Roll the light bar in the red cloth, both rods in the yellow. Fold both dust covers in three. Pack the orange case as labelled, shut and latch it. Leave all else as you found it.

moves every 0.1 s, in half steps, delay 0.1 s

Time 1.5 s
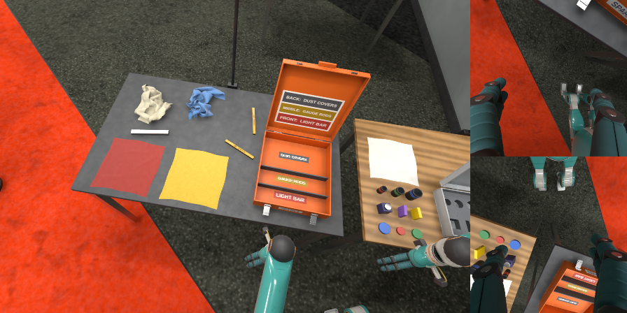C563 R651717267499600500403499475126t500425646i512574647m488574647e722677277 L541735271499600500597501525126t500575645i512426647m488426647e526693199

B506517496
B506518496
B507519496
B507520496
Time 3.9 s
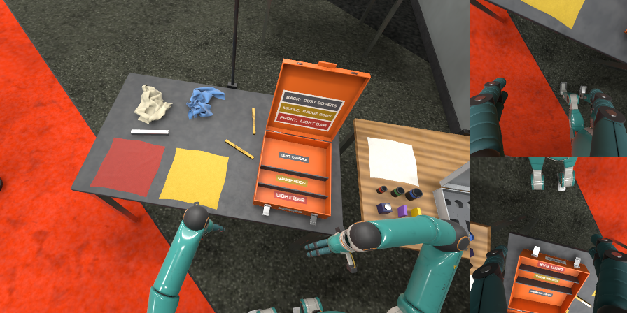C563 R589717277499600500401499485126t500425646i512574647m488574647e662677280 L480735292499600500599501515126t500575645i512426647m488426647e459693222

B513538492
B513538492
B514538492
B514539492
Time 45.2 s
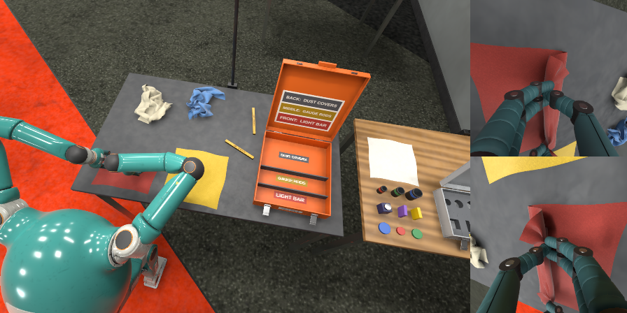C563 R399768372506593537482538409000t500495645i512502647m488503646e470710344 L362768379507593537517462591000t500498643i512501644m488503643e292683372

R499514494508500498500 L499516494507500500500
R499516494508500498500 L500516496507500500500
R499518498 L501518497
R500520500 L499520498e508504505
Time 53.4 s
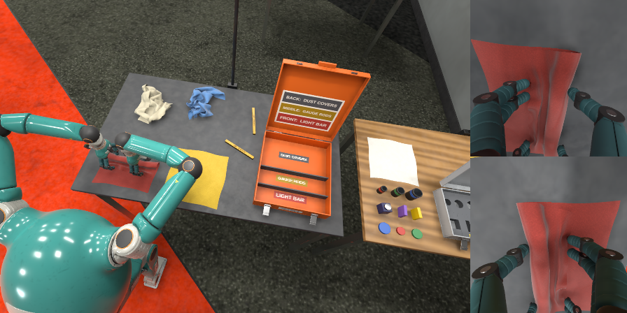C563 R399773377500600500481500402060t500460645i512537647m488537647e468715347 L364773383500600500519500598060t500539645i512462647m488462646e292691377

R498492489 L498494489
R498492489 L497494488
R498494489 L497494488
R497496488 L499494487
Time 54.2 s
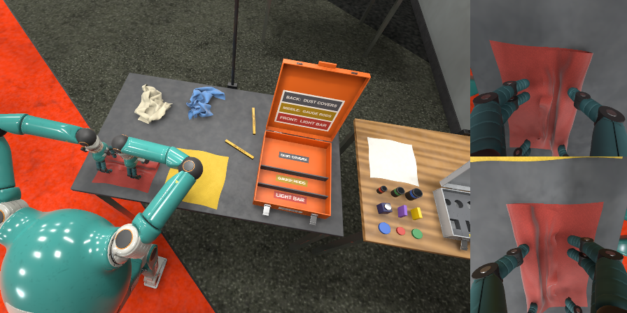C563 R398771372500600500481500402060t500460645i512537647m488537647e469713346 L363771378500600500519500598060t500539645i512462647m488462646e291689375

R500500493
L501500497
hold
hold
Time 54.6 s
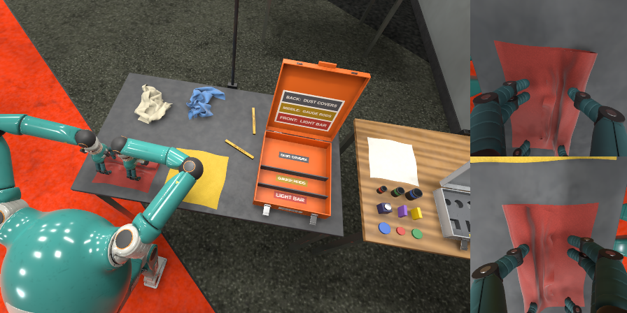C563 R398771370500600500481500402060t500460645i512537647m488537647e469713346 L363771376500600500519500598060t500539645i512462647m488462646e291688375

hold
R499502498 L500502500
R499504498
R500504500 L500504500
R500504500 L500504500
R500504500
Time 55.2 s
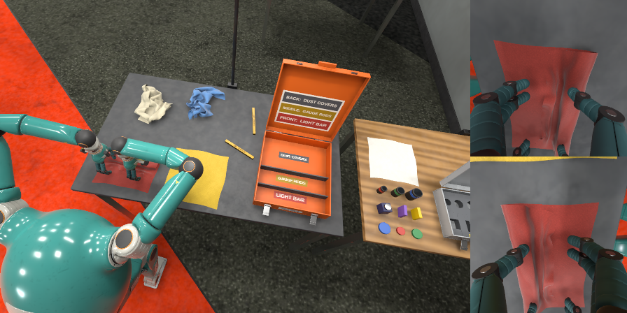C563 R398771370500600500481500402060t500460645i512537647m488537647e469713346 L363771377500600500519500598060t500539645i512462647m488462646e292688375

R500504500 L499502498
R499504498 L498504497
R500504496 L500504496
R499504494 L499502494
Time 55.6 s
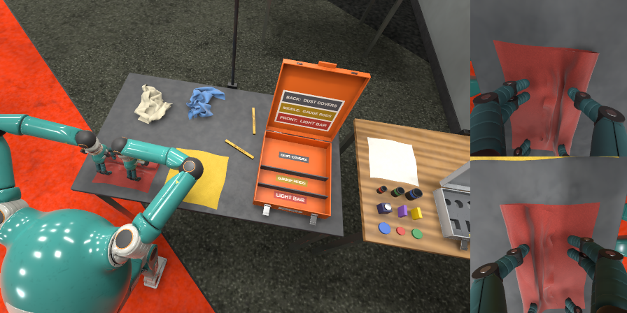C563 R398772370500600500481500402060t500460645i512537647m488537647e469714346 L362772376500600500519500598060t500539645i512462647m488462646e292689375

R499504494 L498502492
R499504491t500501500 L499504494
R499504491 L499502494
R500502493 L499502491
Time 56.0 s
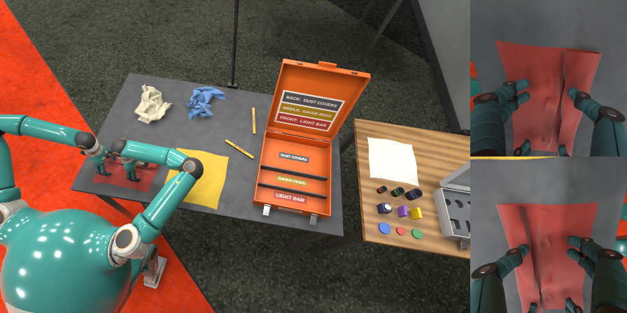C563 R397772368500600501481501402060t500460645i512537647m488537647e469714346 L362772375500600500519499598060t500540645i512462647m488462646e291688375

R499504494 L500502493
R498504492 L499502494
R499504491t500502501 L499504494
Lt500499500
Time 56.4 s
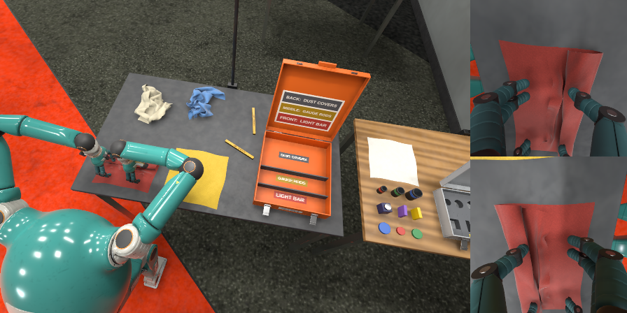C563 R397772367500600501481501402061t500460645i512537647m488537647e469714346 L362772373500600500519499598060t500540645i512462647m488462646e291688375

L499502498
Rt500502500
Rt500502500 L500502500
hold
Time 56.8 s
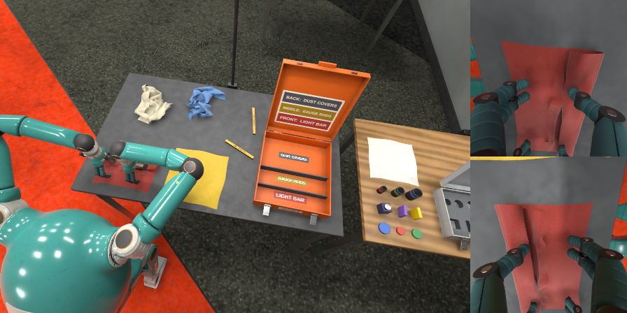C563 R397772367500600501481501402060t500461646i512537647m488537647e469714346 L362772373500600500519499598060t500539645i512462647m488462646e291688375

R501506497 L501504497
R499506494t500501500 L500506496
R500508493 L499506494
R500508493 L499506494
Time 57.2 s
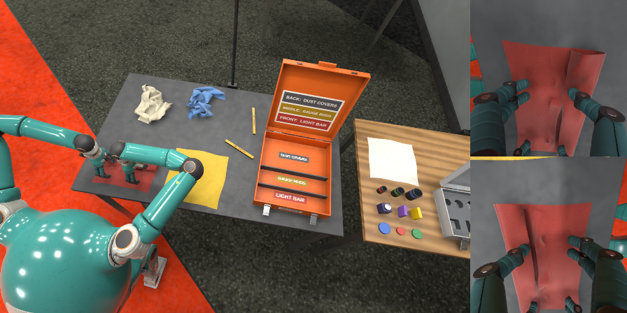C563 R397772366500600501481501402059t500462646i512537647m488537647e469714346 L362773372500600500519500598059t500539645i512462647m488462646e291688375

R500508493 L499504494
R500506493t500499500 L499504494
R500506493 L499504494
R499504494t500499500 L499504494t500501500
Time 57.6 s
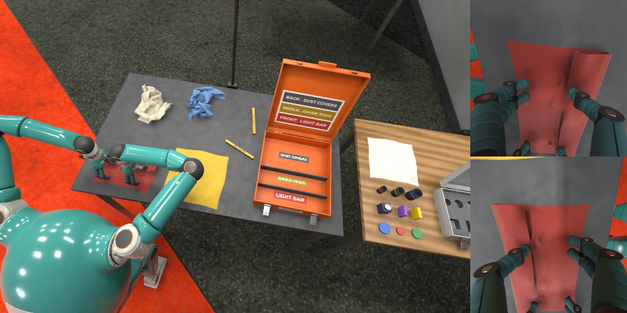C563 R397773364500600501481501402058t500462646i512537647m488537647e469714346 L361774371500600500519500598059t500538645i512462647m488462646e291688375

R500502496
hold
Rt500499500
hold
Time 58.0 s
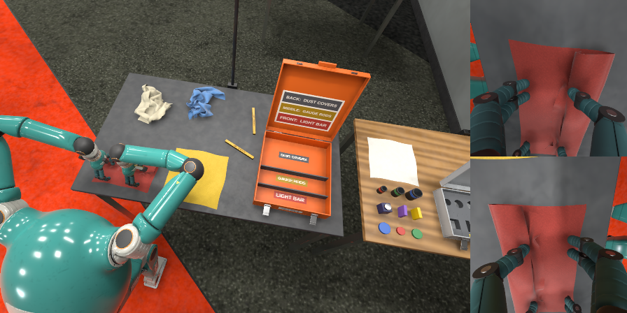C563 R396774363500600500481500402059t500461645i512537647m488537647e470714346 L361774370500600500519500598060t500539645i512462647m488462646e291689375

R500500500 L502498499
R500492500 L502490499
R501484502 L501482502
R500482504500498500500 L500478504
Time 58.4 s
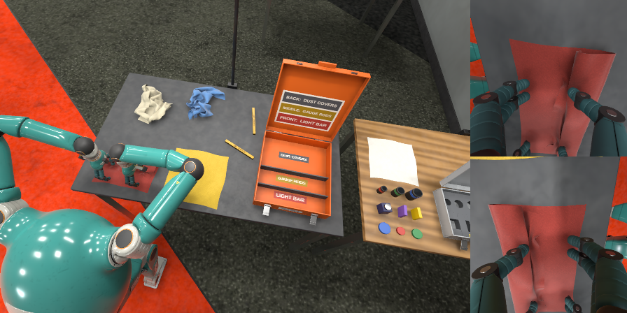C563 R397772363500600500481500402060t500460645i512537647m488537647e469713346 L361773370500600500519500598060t500539645i512462647m488462646e291688374

R501484509t500501500 L502480508
R502488515 L504486514
R503492521 L503490521
R504494526 L505494527
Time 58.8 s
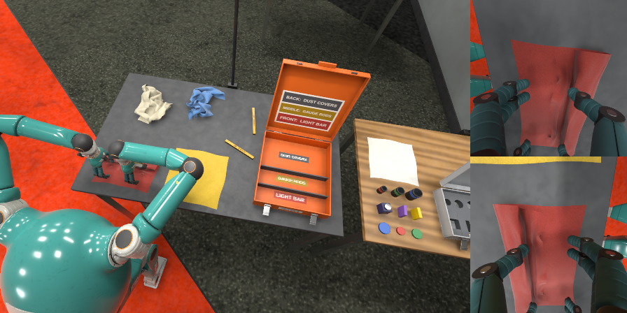C563 R397770365500600500482500402060t500461645i512537647m488537647e469712346 L362769372500600500519500598060t500539645i512462647m488462646e291687374

R505496527 L505498527
R504500519 L501500518
hold
L500500500
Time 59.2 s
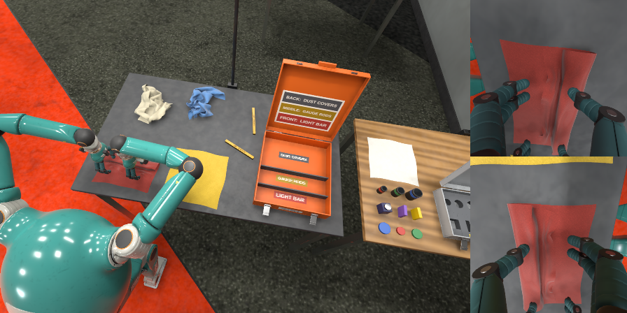C563 R398769370500600500482500402059t500461645i512537647m488537647e469713346 L363769377500600500519500598060t500539645i512462647m488462646e291688375

hold
hold
hold
R498498489t500508500i500491500m500491500 L498500489t500492500i500508500m500508500
R497498479t500512500i500488500m500488500 L495498480t500488500i500512500m500512500
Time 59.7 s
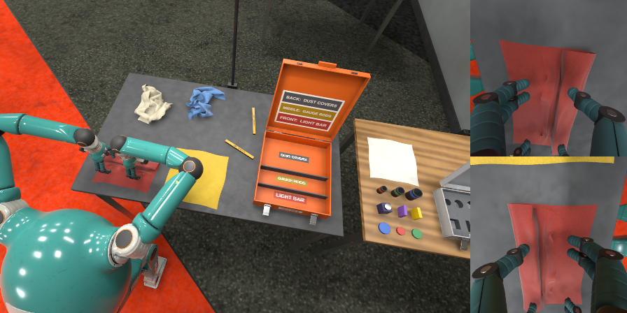C563 R398769370500600500482500402059t500461645i512537647m488537647e469713346 L363769377500600500519500598060t500539645i512462647m488462646e291688375

R496498474t500512500i500488500m500488500 L494498475t500488500i500512500m500512500
R496498474t500512500i500488500m500488500 L493498474499500503500t500488500i500512500m500512500
R495498477t500504499i500496499m500496499 L494498475t500497499i500503499m500502499
R495498477t500512496i500490497m500490497 L494500475t500488497i500509498m500509498
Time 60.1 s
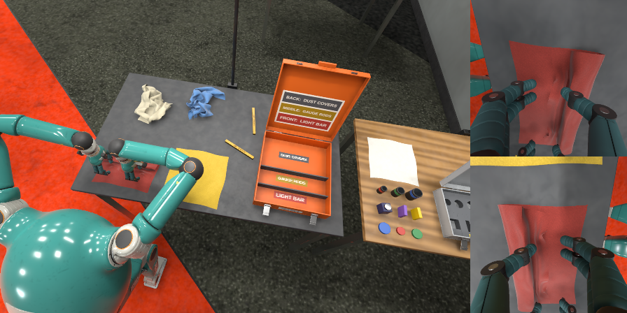C563 R397768365500600500482500402034t500474646i512525647m488525647e469712346 L362768372500600500519500598035t500526645i512475647m488475646e290687374

R497500476498502501500t500502499i500498499m500498499 L493502476t500498500i500501500m500501500
R498504478t500510497i500492498m500491498 L494504478t500490498i500508499m500507499e497492495
R498508480t500498502i500501501m500501501e502496499 L496506481t500501501i500501501m500500501e500494496
R497512483t500504500i500497500m500497500 L497512483t500495499i500504499m500504499e502498499
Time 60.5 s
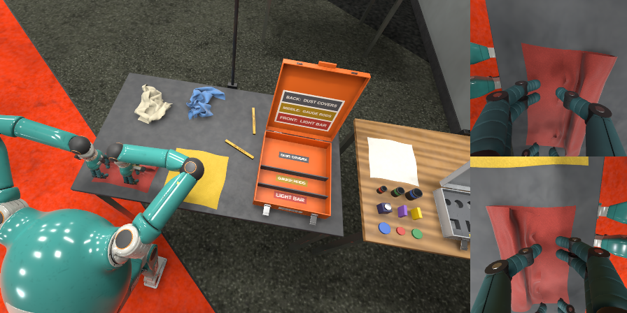C563 R396769360500600500481500402020t500481643i512518645m488518645e470712345 L360769367499600500519500598022t500519644i512480646m488480646e290686373

R498514485t500495502i500503501m500503501 L495516484t500504502i500498501m500499501
R499518487t500497501i500502501m500502501 L496518486
R499520487 L497518488i500498501
R499518487t500499501 L497518488
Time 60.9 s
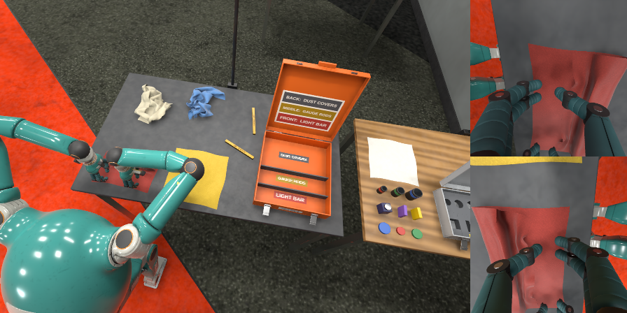C563 R396772357500600499481499402021t500481645i512518646m488518646e470713345 L359772363499600500519500598021t500519645i512481646m488481646e291686373

R499510491 L498512492
hold
hold
hold
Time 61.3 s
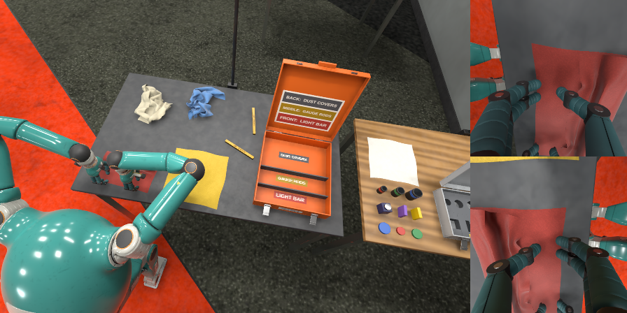C563 R396774355500600499481499402022t500479646i512519646m488519646e470714345 L359774362499600500519500598023t500521646i512481647m488480646e291687374

R499506503 L500504500
R500512504502500499500 L499510503501500497500
R500514504 L499512503
R501512502 L499510503
R501508502 L501506502
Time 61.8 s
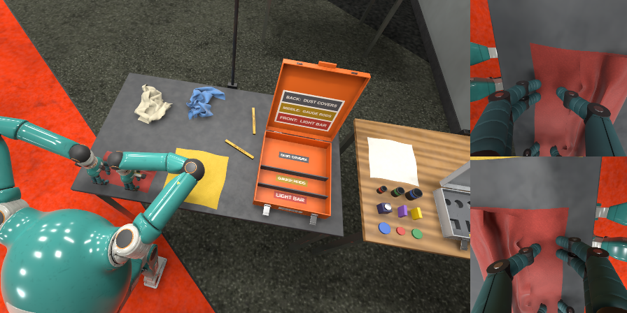C563 R396776356500600500481500402022t500480646i512519646m488519646e470715346 L359776362500600500519500598023t500521646i512481647m488480646e291688374

hold
hold
hold
R500502500 L500502500
R500504500 L500504500
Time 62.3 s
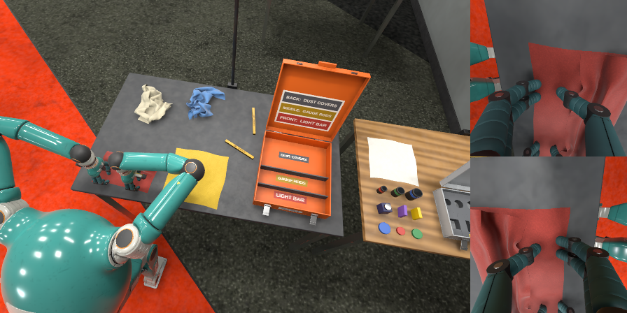C563 R396777356500600500481500402022t500480646i512519646m488519646e470716346 L359776362500600500519500598023t500521646i512481647m488480646e291688374

R500504500 L500504500
R500504500 L500504500
R500506500
Rm500501500 L500502500
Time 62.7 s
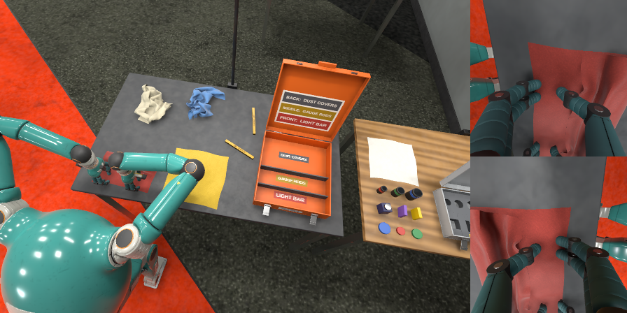C563 R396777356500600500481500402022t500480646i512519646m488519646e470716346 L359777362500600500519500598023t500521646i512481646m488480646e291689375

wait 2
Rt500505500i500496500m500496500 L499502503t500494500i500504500m500504500
R501504502 L500502504
R500504504t500505500i500496500 L501504506i500504500m500504500
R501504506t500505500i500496500m500496500 L501504506t500494499i500504500m500505500
R501504506t500505500i500496500m500496500 L500504504t500495500i500504500
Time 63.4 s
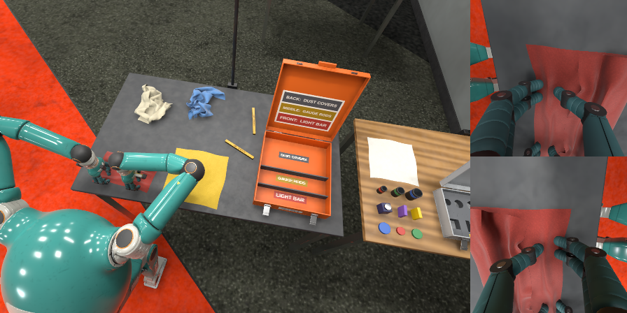C563 R396777357500600500481500402014t500484645i512516646m488516646e470716346 L359777363500600500519500598015t500516646i512484646m488484646e291689375

R501504506t500504500i500496500 L501504506t500495500i500504500m500504500
R501506506t500504500i500496500m500496500 L501504506t500496500i500504500m500504500
R500506504t500504500i500496500 L501504506t500495500m500504500
R500504504t500504501i500496501m500497501 Li500504500m500504500
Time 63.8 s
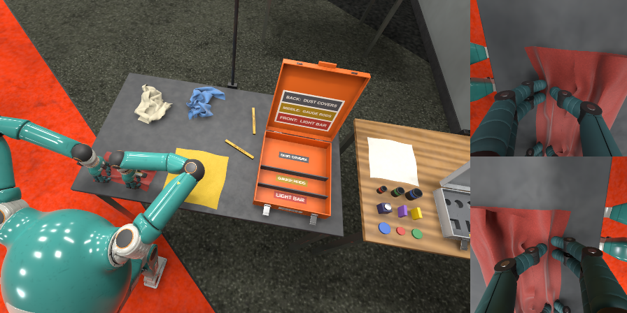C563 R396778358500600500481500402005t500490645i512511646m488512646e470716346 L359777364500600500519500598004t500510645i512489646m488489646e291689375

R499504503t500504501i500496501m500497501 Lt500496500m500504500
Rt500504500i500496500m500496500 L501504502t500495500i500504500m500504500
Rt500505500i500495500m500495500 Li500504500m500504500
Rt500501500i500494500m500495500 L502504499t500500499i500505500m500505500
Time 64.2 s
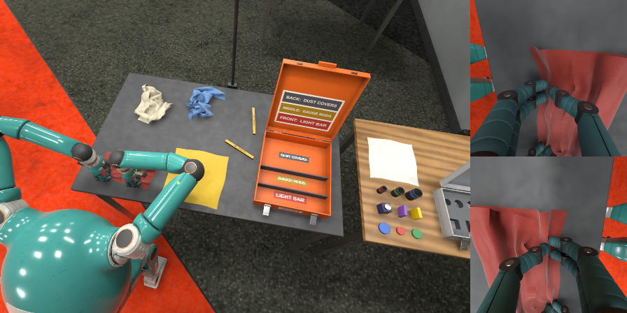C563 R396777358500600500481500402000t500493646i512508647m488508647e470716346 L360777365500600500519500598000t500507646i512491646m488492647e291689375

Rm500494500 Li500506500m500506500
Rt500501499i500498499m500493499 Lt500500499i500501499m500507499
Rt500508496i500494497m500495497 Lt500494497i500504498m500504498
Rt500519491i500487494m500488494 Lt500483492i500510495m500510494
